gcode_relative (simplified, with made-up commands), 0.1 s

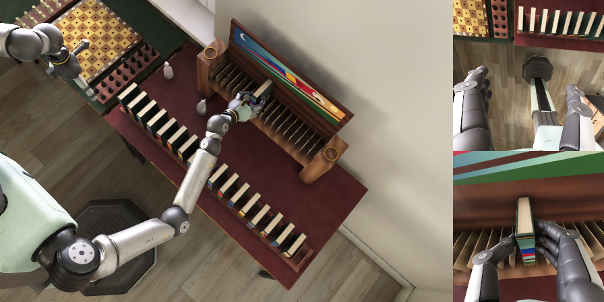R 882 -216 299, 92 -4 -39, -4 -100 1, 22, tips 0 -24 145, 23 16 147, 0 16 146, -23 17 146. L 433 190 507, 0 0 -100, 0 -100 0, 126, tips 0 76 145, 23 -74 147, 0 -74 147, -23 -74 147. Base. Camera 302 -487 1552, 26 16 -95, 67 -74 6

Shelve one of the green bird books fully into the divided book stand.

T1 G91 G1 X0.4 Y0.0 Z-0.3 A0.0 B0.0 C0.0 S23.4
T1 M100 (thumb) 0.0 -1.3 0.2
T1 M100 (index) 0.0 1.1 0.3
T1 M100 (middle) 0.0 1.1 0.2
T1 M100 (ring) 0.0 1.1 0.3
T2 G91 G1 X0.4 Y0.0 Z-0.1
